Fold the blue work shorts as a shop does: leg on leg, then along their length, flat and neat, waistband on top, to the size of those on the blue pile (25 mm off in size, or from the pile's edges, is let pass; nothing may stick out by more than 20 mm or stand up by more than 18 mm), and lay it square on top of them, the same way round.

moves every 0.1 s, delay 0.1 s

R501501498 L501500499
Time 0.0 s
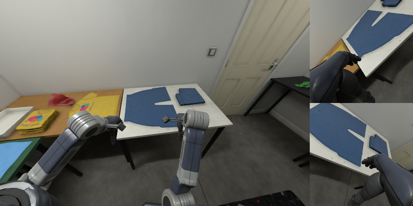C540 R535624340500600500507500600096t515488623i521606624m504606625r487607622l472604602e522629262 L452620331501600500493500400096t515512623i521394624m504394625r487393622l472396602e398614268 E504540

E498510
E494535
E489563
E485581
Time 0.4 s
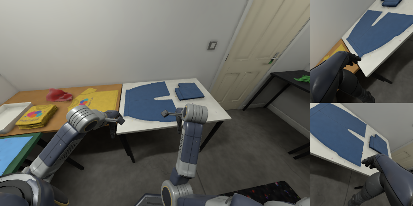C545 R533622341500600500506500600096t515488623i521606624m504606625r487607622l472604602e522627263 L450619331501600500494500400096t515512623i521394624m504394625r487393622l472396602e397612267 E503544

E486578
E490554
hold
hold
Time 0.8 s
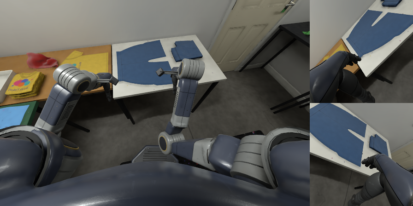C562 R527617345500600500501500600096t515488623i521606624m504606625r487607622l472604602e520622267 L445614332501600500499500400096t515512623i521394624m504394625r487393622l472396602e395607265 E500562

hold
hold
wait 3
B505498503
B514494508
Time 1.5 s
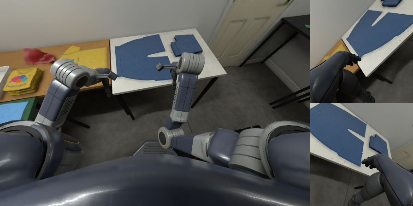C563 R527617346500600500501500600096t515488623i521606624m504606625r487607622l472604602e520622267 L445613332501600500500500400096t515512623i521394624m504394625r487393622l472396602e395607265 E500563

R502501501 B524489513
B533485518
B542482523
B548480526
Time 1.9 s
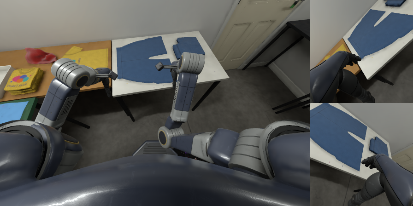C563 R527617347500600500501500600096t515488623i521606624m504606625r487607622l472604602e520622269 L445613333501600500500500400096t515512623i521394624m504394625r487393622l472396602e395607266 E500563

B552478528
B554478530
L497499493 B553478530
B550479528
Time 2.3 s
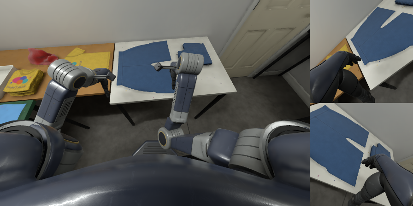C564 R525617344500600500501500600096t515488623i521606624m504606625r487607622l472604602e517622264 L443613330500600500499500400096t515512623i521394624m504394625r487393622l472396602e392607260 E500563

B546481526
B540483522
B532486518
B523490513
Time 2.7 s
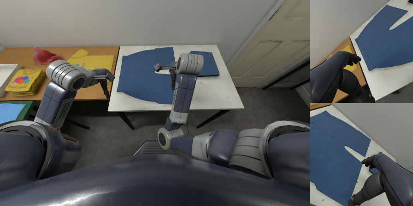C564 R525617344500600500500500600096t515488623i521606624m504606625r487607622l472604602e517622264 L443613329500600500500500400096t515512623i521394624m504394625r487393622l472396602e392607260 E500563

B513495507
hold
hold
hold
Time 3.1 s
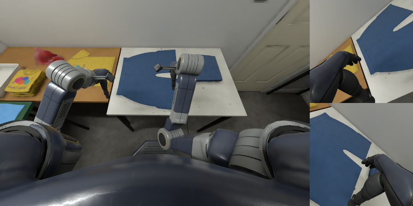C564 R525617343500600500500500600096t515488623i521606624m504606625r487607622l472604602e517622263 L443613329500600500500500400096t515512623i521394624m504394625r487393622l472396602e392607259 E500563

hold
hold
hold
hold
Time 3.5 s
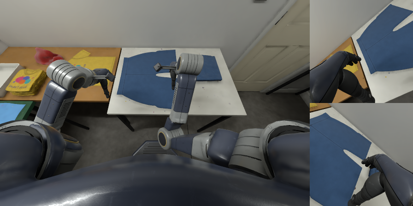C564 R525617344500600500500500600096t515488623i521606624m504606625r487607622l472604602e518622265 L443613330501600500499500400096t515512623i521394624m504394625r487393622l472396602e393607261 E500563

hold
R503505496t500503501i500497501m500497500r500497500l500498501 L500505501t500497501i500503501m500503500r500503500l500502501
R505510495t500511501i500489501m500488500r500488500l500491504 L500511505t500489501i500511501m500512500r500512500l500509504
R506514495t500512501i500489501m500488500r500488500 L500515508t500488501i500511501m500512500r500512500
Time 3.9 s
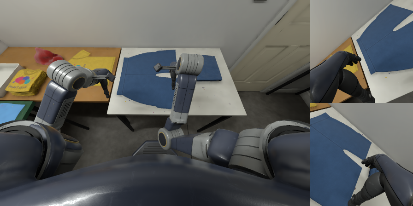C564 R525617344500600500500500600096t515488623i521605624m504606625r487606622l472604603e518622264 L443614330500600500499500400096t515511623i521395624m504394625r487394622l472396603e393608260 E500563

R506517494t500512500i500489500m500488500r500489500 L499518510t500488500i500511500m500512500r500512500
R507520493t500511500i500489500m500488500r500488500l501493503 L498520512t500489500i500511500m500512500r500512500l501508503
R508521492t500511500i500489500m500488500r500488500l501488503 L498522512t500489500i500511500m500512500r500512500l501512503
R509523491t500505500i500499500m500499500r500495500l500492502 L498525514t500495500i500501500m500501500r500505500l500507502
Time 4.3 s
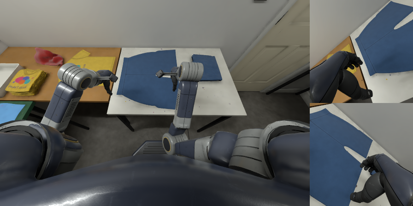C564 R528624342500600500500500600070t515504624i521589626m504589625r488590622l472594607e524627259 L442621335501600500499500400070t515496624i521411626m504411625r488411622l472406607e395611258 E500563

R510525490t501515499i500494500m500497500r500497500l500494501 L497527515t501485499i500506500m500503500r500503500l500505501e504503504
R509526491t500501500i500499500m500499500l500498500 L497528516t500499500i500501500m500501500
R509527490t500511499i500492499m500494499 L497528517t500489499i500508499m500506499
R510527490t499496500i500499500m500498500 L498528517t499504500i500501500m500502500
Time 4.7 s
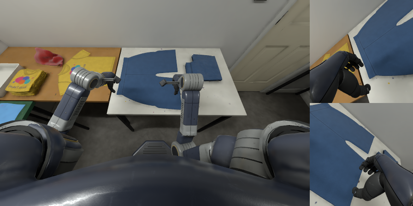C564 R531634339500600500500500600051t516516624i521582626m504583625r488583622l472584609e534632250 L440633343501600500500500400051t516484624i521418626m504417625r488417622l472415609e398614256 E500563

R510527490 L498528516
R510527490i500502500 L497528516501500501500i500498500
R509526490 L497527515
R509524490 L497525514e502498514
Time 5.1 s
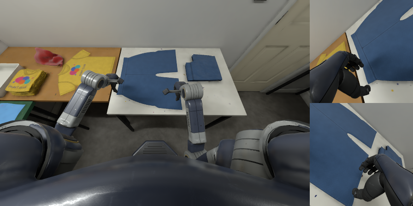C564 R535646335500600500500500600053t515513624i521581626m504581625r488582622l473584609e549634241 L439645351500600500499500400053t515487624i521419626m504419625r488418622l473416609e401616257 E500563

R508522491 L497523513
R507520492 L498521511
R506518493 L498518510
R505515494 L498515508
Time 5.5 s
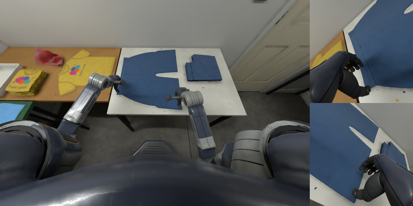C564 R538655332500600500500500600054t514513624i521581625m504581625r488582622l473584609e561633234 L438655358500600500499500400053t515487624i521419625m504419625r488418622l473416609e402617259 E500563

R505512494 L499512505
R503507496 L500507502
hold
R500501498
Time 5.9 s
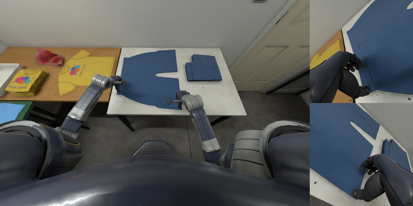C564 R540660330500600500500500600054t514513624i521581625m504581625r488582622l473584609e566632231 L437660361500600500499500400053t515487624i521419625m504419625r488418622l473416609e403617261 E500563

hold
hold
L500501498
R501501497
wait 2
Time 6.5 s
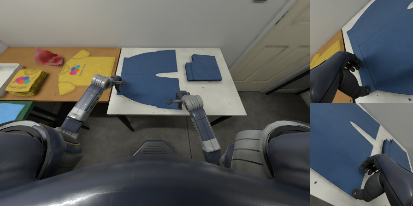C564 R540660330500600500500500600054t514513624i521581625m504581625r488582622l473584609e567632231 L437660361500600500499500400053t515487624i521419625m504419625r488418622l473416609e403617261 E500563

hold
R500502498
L500502498
R501503499501501500500 L500503499
R501504499 L500504499500501500500
R500505499 L500504498
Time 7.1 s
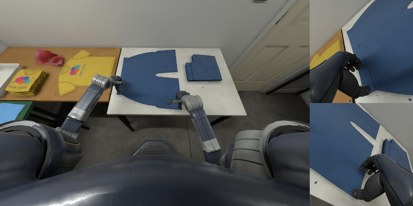C564 R540661330500600500501500600054t514513624i521581625m504581625r488582622l473584609e567632231 L437661361500600500499500400053t515487624i521419625m504419625r488418622l473416609e403617261 E500563

R500505499500500500500 L500505498
R500506500 L501506499
R500506500 L501506499
R501506499 L500506499
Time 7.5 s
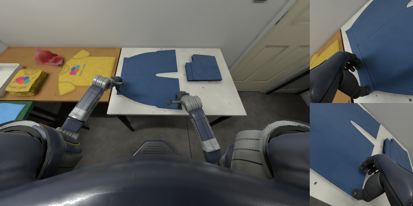C564 R540663331500600500501500600054t514513624i521581625m504581625r488582622l473584609e567632231 L437663362500600500499500400053t515487624i521419625m504419625r488418622l473416609e404618261 E500563

R501506498e493502506 L500506498
R500507498 L500506498
R500507498 L500506498
R501506498 L501506498
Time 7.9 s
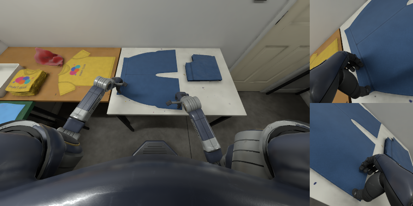C564 R540665331500600500501500600054t514513624i521581625m504581625r488582622l473584609e569632231 L437665362500600500499500400053t515487624i521419625m504419625r488418622l473416609e405618261 E500563

R501506498 L501506497
R500506498 L500506497
R500505498 L500505498
R500504498 L500504498
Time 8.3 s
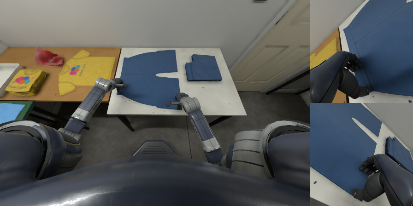C564 R540668331500600500501500600054t514513624i521581625m504581625r488582622l473584609e569631231 L437668362500600500499500400053t515487624i521419625m504419625r488418622l473416609e405619260 E500563

R500504498 L500504498
R500504498 L500504498e497494512
Le497494512
R500501498t501500500 L500500498e502498510
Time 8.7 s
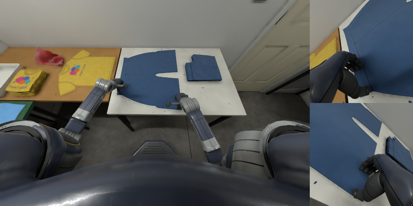C563 R540669332500600501501499600054t514513624i521581625m504581625r488582622l473584609e570631231 L437668362500600501499501400053t515487624i521419625m504419625r488418622l473416609e405619261 E500563

Ri500501500 Li500499500
Lt501500500
hold
hold
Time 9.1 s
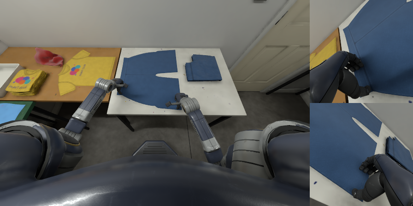C564 R540669331500600501501499600054t515513624i521581625m504581625r488582622l473584609e570631231 L437668362500600500499500400053t515487624i521419625m504419625r488418622l473416609e406619260 E500563

hold
R501502498 L500502498
R501503498
L500503497
R500504498 Li500499501m500499500
L500503498
Ri501500501 L500504498
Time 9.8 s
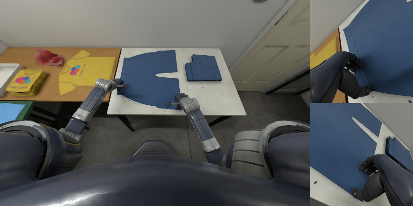C563 R540669332500600501501499600054t515513624i521581625m504581625r488582622l473584609e570631231 L437669362500600501499501400054t515487624i521419626m504418625r488418622l473416609e406620260 E500563

L500504498499500500500t500501500
hold
Ri500501500
Rt500499501 Li500499500
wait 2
Rt500502500i500498500m500498501r500497500l500497500 Lt500498501i500502500m500502501r500503500l500502500
Rt500504499i500495499m500495500r500495500l500494500 Lt500495500i500505499m500505500r500505500l500504500
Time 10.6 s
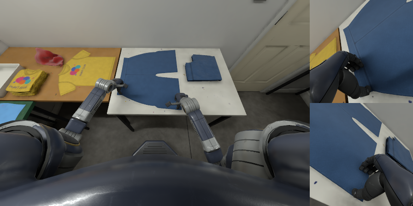C563 R540669332500600501501499600054t515513625i521581626m504581625r488582622l473584609e569631231 L437669362500600501499501400054t515488624i521419626m504419625r488418622l473416609e406619261 E500563

Ri500495500r500495500 Lr500505500l500504500
Rt500505500i500495500m500495500r500495500l500494500 Lt500496500i500505500m500505500r500505500l500504500
Rt500504500i500495500m500495500r500495500l500494500 Lt500496500i500505500m500505500r500505500l500504500
Rt500504500i500495500m500495500r500495500l500495500 L500503497t500496500r500505500l500504500
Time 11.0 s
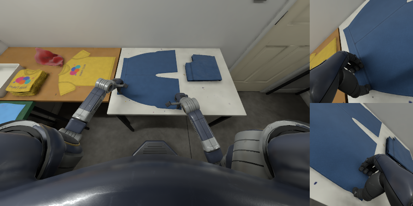C563 R540669332500600501501499600046t515516624i521577626m504577625r488577622l472577609e569631231 L437669362500600501499501400046t515484624i521423625m504423625r488423622l473421609e406619260 E500563

Rt500504500i500495500m500495500r500495500l500495500 Lt500496500i500505500m500505500r500505500l500504500
Rt500504500i500495500m500495500r500495500l500495500 Lt500495500i500505500m500505500r500505500l500504500
Rt500505500i500494500m500495500r500495500l500495500 Lt500495500i500505500r500505500l500504500
Rt500505500i500494500m500495500r500495500l500495500 Lt500495500i500505500m500505500r500505500l500505500
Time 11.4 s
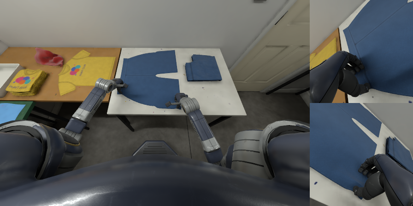C563 R539669332500600501501499600037t515520624i521572626m504572625r488570622l472570609e570631231 L437669362500600501499501400038t515481625i521428625m504428625r488430622l472426609e406619261 E500563

R502504497t500505500i500494500m500495500r500495500l500495500 Lt500495500i500505500m500505500r500505500l500505500
Rt500505500i500494500m500495500r500495500l500495500 L499504497t500495500i500505500m500505500r500505500l500505500
Rt500505500i500493500m500495500r500494500l500495500 Lt500494500i500505500m500505500r500505500l500505500
Rt500506500i500493500m500495500r500494500l500495500 Lt499494500i500505500m500505500r500505500l500505500
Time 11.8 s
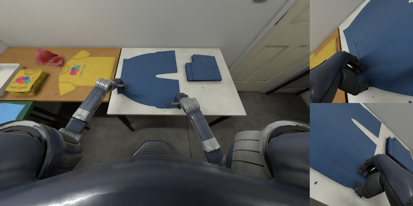C563 R540669332499600501501499600027t515525625i521567626m504567625r488564622l472563609e570631231 L437669362500600501498501400028t516476625i521433625m504433625r488436622l472432609e406619261 E500563

Rt500506500i500492499m500495500r500494500l500495500 Lt499494500i500506500m500505500r500505500l500506500
Rt500506500i500496499m500495500r500494500l500495500 L500503497t499493499i500506500m500505500r500505500l500506500
R501504497t500506500m500495500r500494500l501495500 Lt499493499i500506500m500505500r500505500l500506500
Rt500508499m500495500r500494500l501495500 Lt500493500i500507500m500505500r500506500l500506500
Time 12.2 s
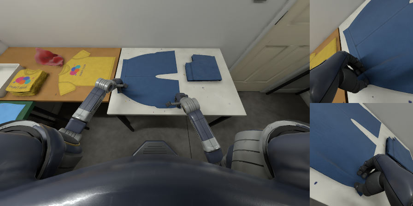C563 R540669332499600501501499600017t515529625i521563626m504561625r488556622l472557609e570631231 L437668362500600501499501400016t515470625i521439626m504438625r488443622l472439609e406619261 E500563

Rt500509499m500494500r500494500l500495500 Lt500495500i500507500m500505500r500506500l501506500
Rt500503499m500494499r500495499l500495500 L499504497t500494500i500508499m500505500r500506500l501506500
Rm500494499 Lt500493499i500509498m500505500r500505499l500506500
Rm500494500 Lt499492499i500504499m500506500
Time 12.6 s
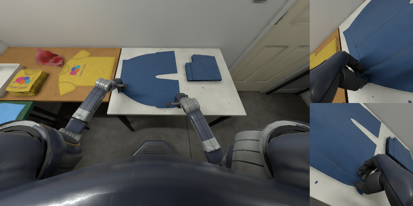C563 R539669331500600501501499600011t515533625i521563626m504554626r487549622l472551609e570631231 L437668362500600501499501400006t516465625i521444627m504444626r487449622l472447610e406619261 E500563

Rm500495500r500499500 Lt499496499m500506500
Rt500506499i500497499m500499500r500503500l500502500 L499504497t500492498i499506499m500503499
Rt501519494i499490497m500497498l500503500 L499504497t501479493i498513496m500506497r500501500
Rt503530488i499484494m501494496r500502500 Lt503467486i498519492m500509494
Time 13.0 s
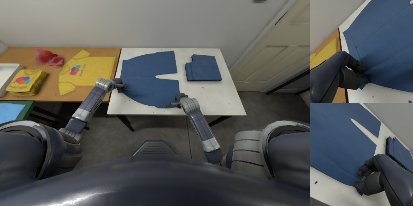C563 R539669331500600501501499600009t515532625i521562626m504550626r488548621l472549609e570631231 L437668362500600501498501400004t516465626i522446627m504446627r487452621l472451610e406619261 E500563

R501504498500501500500t504533484i499483493m501492495 Lt504462482i498522490m501511494
Rt503528486i499487495 L499503498
hold
R502503499 Lt504463482
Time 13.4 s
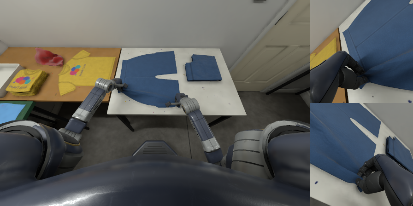C563 R539669331499600501502499600000t516540623i521555624m504551625r488550621l472552609e570631231 L437668362500600500499500400002t515463625i519447626m505447626r487452622l472451610e406619261 E500563

Rt503528487m501490496r500499500l500499500
hold
R502504498t503528486i500487494
Rt503529486i500486494r500499500l500499500 L500504498
Rm501489495
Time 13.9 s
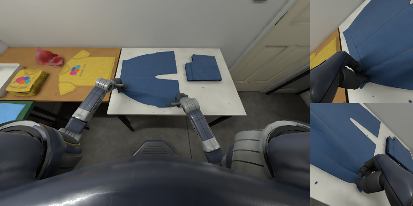C563 R540669332499600501502499600000t517540623i521555624m504551626r488549621l472551609e570631231 L437668362500600500499500400002t516463625i520447626m505447626r487452622l472451610e406619261 E500563

R501503498
hold
L500503498
hold
hold
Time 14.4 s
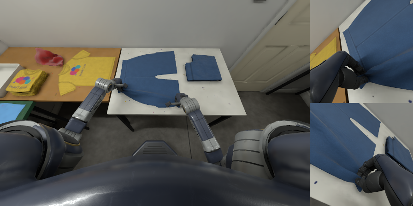C563 R540668331500600501502499600000t518540624i522555624m506551626r487548621l472550609e570631231 L437668362500600500499500400002t516463625i520447626m505447626r487452622l472451610e406619261 E500563

R501503499
hold
L500504498
R501503498
hold
L500503498
hold
L500504498
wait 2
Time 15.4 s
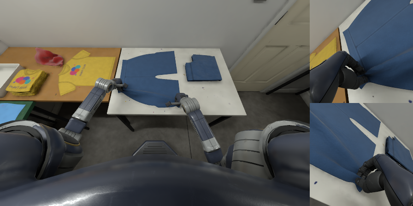C563 R540668332500600501502499600000t518541624i522555624m507551626r487548621l472550609e569631231 L437668362500600500499500400002t516463625i520447626m505447626r487452622l472451610e406619261 E500563

R501501497 L500502497
R501499496 L500500495
R501497496 L500498494
R501494495l500499500 L500496493
R500492494 L500495492
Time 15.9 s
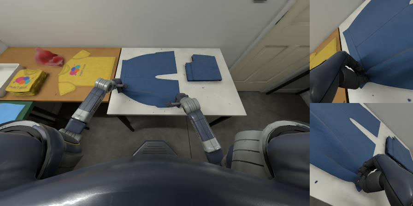C564 R540668330500600500502500600000t518541624i522555624m507551627r487548621l472550609e570631230 L437667361500600500499500400001t516463625i520447626m505447626r487452622l472451610e406620259 E500563

R500492493 L500495492
R501492493 L500494492
R501492492 L500494491
R500491491 L500495490
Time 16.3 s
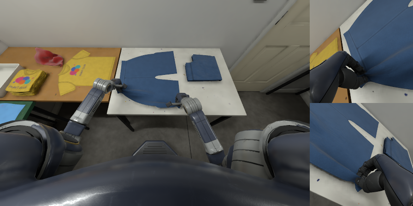C564 R540664329500600500502500600000t518541624i522555624m507551627r487548621l472549609e571631229 L437665359500600500499500400001t516463625i520447626m505447626r487452622l472451610e406620257 E500563

R500491491 L500495489
R501490491 L500495488
R501490490 L500495488
R500491489 L500495488
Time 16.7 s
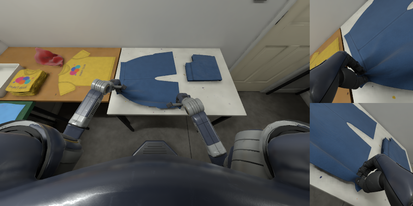C564 R540659325500600500502500600000t518541623i522555624m507551627r487548621l472549609e573630228 L437662355500600500499500400001t516463625i520447626m505447626r487452622l472451610e406621254 E500563

R500491489 L500495488
R501490489 L500495487
R501491488 L499495487
R500491488 L499496487e495497502
